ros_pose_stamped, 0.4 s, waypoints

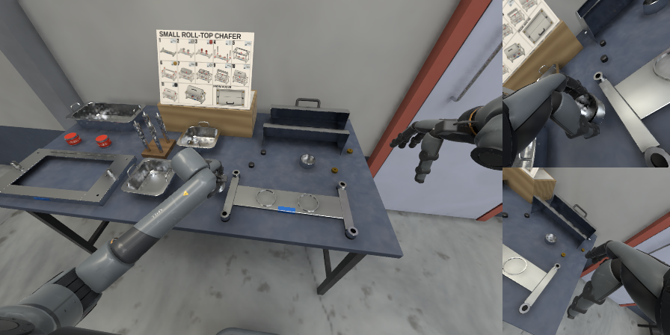R 522 -329 278, 0 0 -100, 100 0 0, 96, tips 17 -13 122, 29 106 123, 6 107 125, -18 107 121. L 572 191 55, 0 1 -100, -100 3 0, 56, tips 17 -9 124, 27 -81 125, 6 -80 125, -13 -42 57. Base. Camera 131 9 604, 70 8 -71, 12 -99 0
right_pose: {position: {x: 0.5216, y: -0.3287, z: 0.2781}, orientation: {x: -0.707, y: -0.707, z: -0.003, w: 0.000}}
right_gripper: {position: 0.0960}
right_thumb: {thumb_x: 0.0169, thumb_y: -0.0128, thumb_z: 0.1219}
right_index: {index_x: 0.0291, index_y: 0.1060, index_z: 0.1235}
right_middle: {middle_x: 0.0056, middle_y: 0.1071, middle_z: 0.1246}
right_ring: {ring_x: -0.0180, ring_y: 0.1069, ring_z: 0.1210}
left_pose: {position: {x: 0.5720, y: 0.1912, z: 0.0548}, orientation: {x: -0.695, y: 0.719, z: 0.005, w: 0.006}}
left_gripper: {position: 0.0556}
left_thumb: {thumb_x: 0.0165, thumb_y: -0.0088, thumb_z: 0.1238}
left_index: {index_x: 0.0267, index_y: -0.0815, index_z: 0.1246}
left_middle: {middle_x: 0.0056, middle_y: -0.0805, middle_z: 0.1247}
left_ring: {ring_x: -0.0135, ring_y: -0.0420, ring_z: 0.0570}
base: {forward: 0.0000, left: 0.0000, turn_left: 0.000}

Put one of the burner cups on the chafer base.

right_pose: {position: {x: 0.5215, y: -0.3287, z: 0.2781}, orientation: {x: -0.707, y: -0.707, z: -0.003, w: 0.000}}
right_thumb: {thumb_x: 0.0168, thumb_y: -0.0127, thumb_z: 0.1219}
right_index: {index_x: 0.0291, index_y: 0.1059, index_z: 0.1235}
right_middle: {middle_x: 0.0056, middle_y: 0.1070, middle_z: 0.1246}
right_ring: {ring_x: -0.0180, ring_y: 0.1068, ring_z: 0.1211}
left_pose: {position: {x: 0.5616, y: 0.0331, z: 0.0844}, orientation: {x: -0.692, y: 0.722, z: 0.002, w: 0.009}}
left_gripper: {position: 0.0411}
left_thumb: {thumb_x: 0.0187, thumb_y: -0.0398, thumb_z: 0.1188}
left_index: {index_x: 0.0258, index_y: -0.0649, index_z: 0.1226}
left_middle: {middle_x: 0.0056, middle_y: -0.0638, middle_z: 0.1207}
left_ring: {ring_x: -0.0132, ring_y: -0.0413, ring_z: 0.0574}
